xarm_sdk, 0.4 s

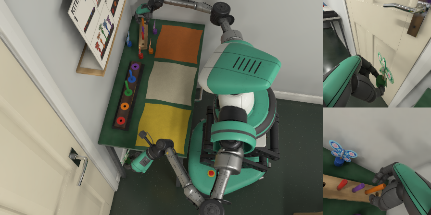R 595 -552 843, -1 0 -100, 98 -19 -1, 28, tips 15 26 124, 24 68 126, 6 68 125, -10 40 66, -21 39 60. L 516 304 883, 58 -22 -78, -37 -93 -1, 11, tips 15 -29 124, 15 -64 125, 6 -45 62, -10 -43 56, -22 -42 51. Base. Camera 278 706 2293, 8 -44 -89, -99 -14 -2
right.set_servo_cartesian([595.2, -551.7, 842.7, -179.6, -0.1, 78.8])
right.set_gripper_position(244)
right.move_thumb(15.0, 25.6, 124.2)
right.move_index(23.8, 68.4, 125.7)
right.move_middle(5.8, 67.9, 125.3)
right.move_ring(-10.0, 40.4, 65.9)
right.move_little(-20.9, 38.6, 59.8)
left.set_servo_cartesian([516.4, 304.2, 883.3, -179.4, -38.3, -21.9])
left.set_gripper_position(95)
left.move_thumb(15.3, -28.8, 123.9)
left.move_index(15.3, -64.3, 124.8)
left.move_middle(6.4, -44.7, 62.4)
left.move_ring(-10.1, -43.2, 55.6)
left.move_little(-22.0, -42.2, 50.5)
base.move(0.0, 0.0, 0.0)

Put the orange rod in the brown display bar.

right.set_servo_cartesian([594.8, -551.5, 842.9, -179.6, -0.1, 78.8])
right.set_gripper_position(150)
right.move_thumb(15.0, 30.5, 124.2)
right.move_index(23.8, 62.4, 125.7)
right.move_middle(5.8, 62.9, 125.3)
right.move_ring(-10.2, 41.0, 65.3)
right.move_little(-20.6, 38.6, 59.8)
left.set_servo_cartesian([516.3, 304.2, 883.3, -179.4, -38.3, -21.9])
left.set_gripper_position(0)
left.move_thumb(16.6, -40.9, 120.8)
left.move_index(17.4, -51.9, 121.5)
left.move_middle(6.3, -44.7, 62.4)
left.move_ring(-10.2, -43.5, 55.5)
left.move_little(-21.7, -42.2, 50.5)
base.move(0.2, 0.0, 0.0)
